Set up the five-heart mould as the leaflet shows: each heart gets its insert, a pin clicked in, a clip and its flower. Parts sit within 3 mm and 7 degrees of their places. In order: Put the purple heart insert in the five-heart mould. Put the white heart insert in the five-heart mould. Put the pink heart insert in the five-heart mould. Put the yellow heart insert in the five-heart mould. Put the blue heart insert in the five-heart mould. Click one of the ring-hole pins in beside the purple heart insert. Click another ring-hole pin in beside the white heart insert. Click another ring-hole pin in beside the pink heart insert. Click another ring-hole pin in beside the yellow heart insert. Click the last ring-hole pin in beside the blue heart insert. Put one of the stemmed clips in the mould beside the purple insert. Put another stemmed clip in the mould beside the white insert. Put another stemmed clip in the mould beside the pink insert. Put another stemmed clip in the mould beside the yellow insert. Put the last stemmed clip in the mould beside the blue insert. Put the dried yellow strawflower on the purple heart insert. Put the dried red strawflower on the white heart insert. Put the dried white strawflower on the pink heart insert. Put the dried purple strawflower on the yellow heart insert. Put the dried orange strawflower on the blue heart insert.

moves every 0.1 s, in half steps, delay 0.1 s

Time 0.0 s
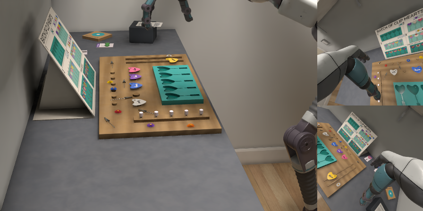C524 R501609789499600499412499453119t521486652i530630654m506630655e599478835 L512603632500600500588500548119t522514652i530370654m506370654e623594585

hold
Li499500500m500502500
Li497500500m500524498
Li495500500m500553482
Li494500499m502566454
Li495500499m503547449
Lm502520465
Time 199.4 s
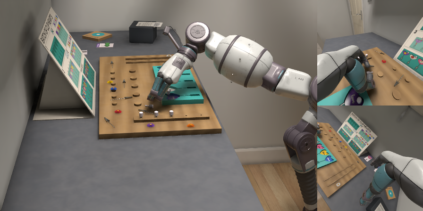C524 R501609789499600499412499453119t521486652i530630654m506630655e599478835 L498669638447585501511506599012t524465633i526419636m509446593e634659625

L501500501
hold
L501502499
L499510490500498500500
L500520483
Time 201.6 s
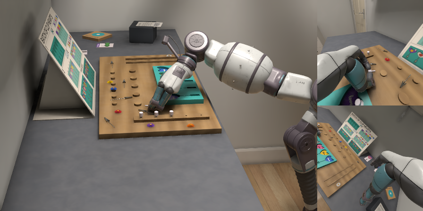C524 R501609789499600499412499453119t521486652i530630654m506630655e599478835 L499676635447585499510507599002t525460633i527429636m509446593e636661625

Lt499495500i500504500
Lt500499499i500501499
Lt500498498i501503497m500500497
Lm500501496
Lt500496498i501504498
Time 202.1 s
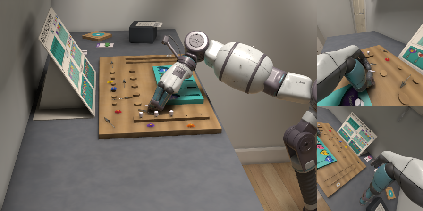C524 R501609789499600499412499453119t521486652i530630654m506630655e599478835 L499676635447585499510507599000t525458633i528432636m509445592e636661625

Lt500495499m500500496
Li500505499m500500496
Li500505498m500500496
L499500499m500500496
L499492499
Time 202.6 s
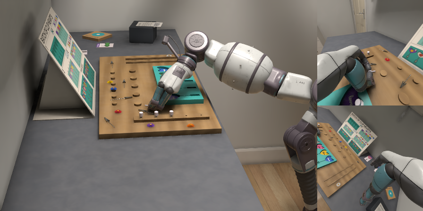C524 R501609789499600499412499453119t521486652i530630654m506630655e599478835 L499676635447585499510508599000t525458633i527433636m509446585e636661625

L501480499500502500500t500495498m500500496
L503466497500508494500t500496498i501503498m500499497
L507460493497516489500t500497499m500499500
L515456486495530480500i500502499m500500502e499466449
L522458482492542471500m500500503e503454434
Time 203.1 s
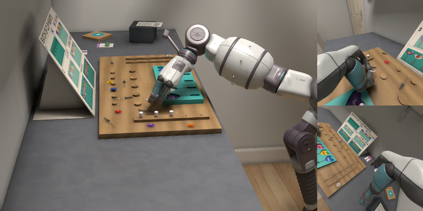C524 R501609790499600499412499453119t521486652i530630654m506630655e599478835 L500669634452588502519508598000t525458634i528433636m509445581e636656619

L525454479490550466500m500500503e502444426
L527458480485556464500i500503498e502440426
L530474480481558466500t501496498i501504498m499500500e508442432
L532490481477558467500m500500498e512446439
L530498482473558471500t500495498m500499497e514450445
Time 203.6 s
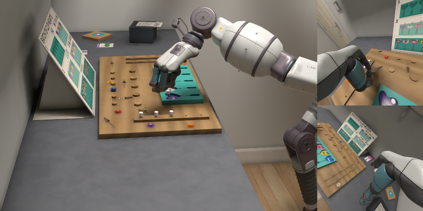C524 R501609789499600499412499453119t521486652i530630654m506630655e599478835 L508660629481598505561508579000t524458634i527433636m509445584e636644604

L532500484470558474500i501505498m500499497e517454448
L533500483468558478500m500499497e523456448
L534502484465556481500e528458451
L537502484462556486500e537462452
L539502486462558492500e548464452
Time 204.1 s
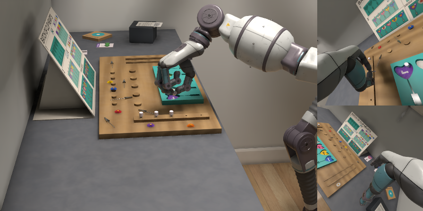C524 R501609789499600499412499453119t521486652i530630654m506630655e599478835 L518659623500597474596508528000t524458634i528433636m509444580e644629587

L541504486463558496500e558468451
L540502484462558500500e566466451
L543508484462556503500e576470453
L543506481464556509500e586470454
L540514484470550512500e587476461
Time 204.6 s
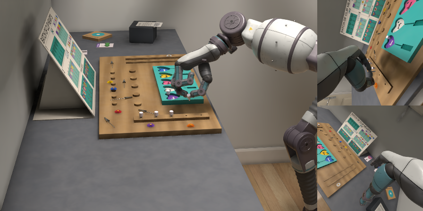C524 R501609789499600499412499453119t521486652i530630654m506630655e599478835 L528659618482582446597507478000t524458634i528433636m509444579e658622577

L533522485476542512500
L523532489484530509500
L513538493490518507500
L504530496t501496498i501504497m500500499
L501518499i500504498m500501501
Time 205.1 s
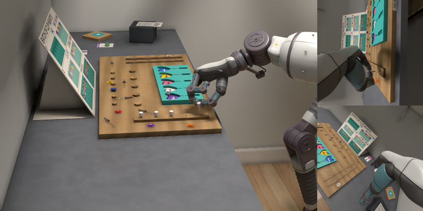C524 R501609789499600499412499453119t521486652i530630654m506630655e599478835 L534666615455567441583506445000t524455633i528435635m509444579e676620571

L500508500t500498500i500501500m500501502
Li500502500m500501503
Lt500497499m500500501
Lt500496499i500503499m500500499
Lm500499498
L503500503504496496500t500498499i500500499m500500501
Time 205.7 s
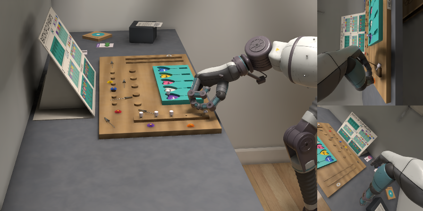C524 R501609789499600499412499453119t521486652i530630654m506630655e599478835 L534668615455567441583507445000t525453632i528437635m509445581e676621572

L504498507512488492500t500504500i499492500m500502504
L507494513526476487500t500508501i498486501m500500507
L511494517540464479500t500509501i498487501m500500505
L512496519546460479500m500499508
L514500517546462481500
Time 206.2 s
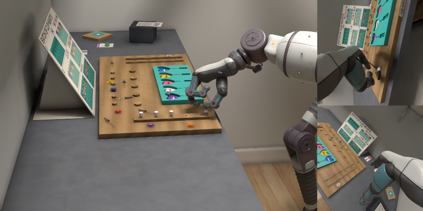C524 R501609789499600499412499453119t521486652i530630654m506630655e599478835 L537668618476584451593507465006t524461633i526423636m509445587e671622573

L512504513537470487500m500500505
L507504507523480492500e494502503
L504502504510490496500
L501500501503496500500
hold
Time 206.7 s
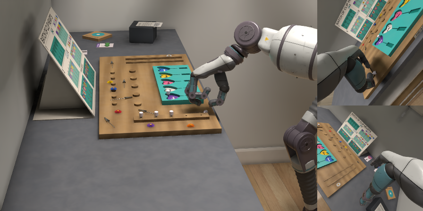C524 R501609789499600499412499453119t521486652i530630654m506630655e599478835 L540669622491595470599505486009t524463633i526422636m509446593e669624574

L500500500500500500500
hold
L500506500500502500500
L503514500
L503520500500504500500
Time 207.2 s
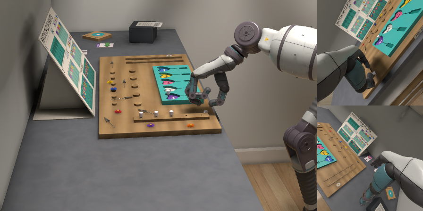C524 R501609789499600499412499453119t521486652i530630654m506630655e599478835 L540670622491595470599505485009t524463633i526422636m509446593e670624575

L503522500
L503520500
L500514500
L500508500
hold
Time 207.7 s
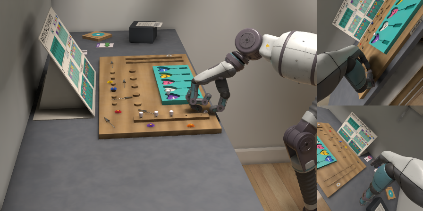C524 R501609789499600499412499453119t521486652i530630654m506630655e599478835 L541674622490595470599505484009t524463633i526422636m509446593e671626575

hold
Lt500497500i500503500
Lt500494500i501505500
Lt500495500i501505500
Li501506500
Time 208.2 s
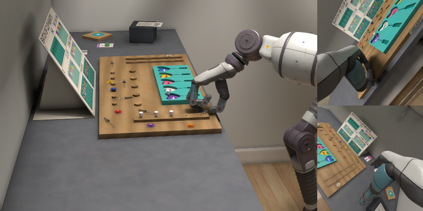C524 R501609789499600499412499453119t521486652i530630654m506630655e599478835 L541675622490595470599505484003t524459633i527425636m509446593e671626575

Lt500498500i501505500
Lt500497500i501505500
Lt500497500i500503500
Lt500500499i500502498m500500499
Lt500498498i500504497m500500496
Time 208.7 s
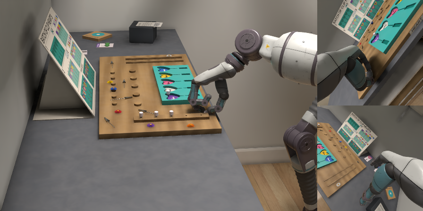C524 R501609789499600499412499453119t521486652i530630654m506630655e599478835 L541675622490595470599505484000t524456634i527430636m509446593e671626575

hold
Lt501496498i501505498m500500496
Lm500500496
Lm500500496
Lt500496499m500500496
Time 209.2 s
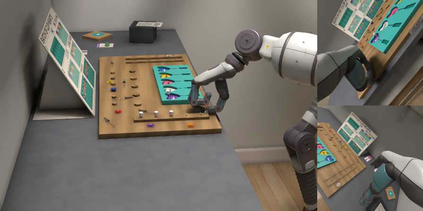C524 R501609789499600499412499453119t521486652i530630654m506630655e599478835 L541675622490595470599505484000t525457633i527431636m509445586e671626575

hold
L500498500500504500500m500500496
L499492501501512499500
L499484501503522500500m500500496
L498478504504538499500
